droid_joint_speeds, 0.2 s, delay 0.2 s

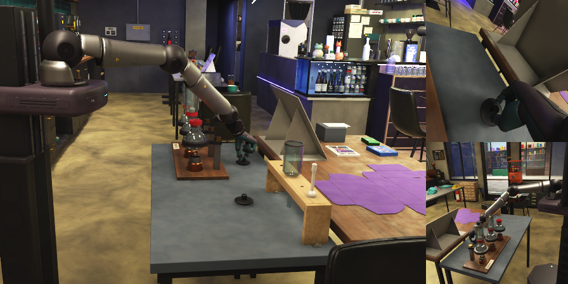R joints -31 94 19 36 -23 15 -1, 624 467 26, 0 0 -100, 70 71 0, 4, tips 15 33 124, 16 60 125, 7 44 64, -10 41 57, -22 41 51. Torso joints 824. Base. Camera 597 -1229 544, -6 96 -26, 100 7 3

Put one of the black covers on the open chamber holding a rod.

[0.00, -0.10, -0.02, 0.09, 0.00, 0.00, 0.03, 1.00, 0.000, 0.000, 0.000, 0.000, 0.000, 0.000, 0.000, 0.000, 0.000, 0.004, 0.011, -0.007, 0.000, 0.000, 0.000, 0.000, 0.000, 0.000, 0.00]
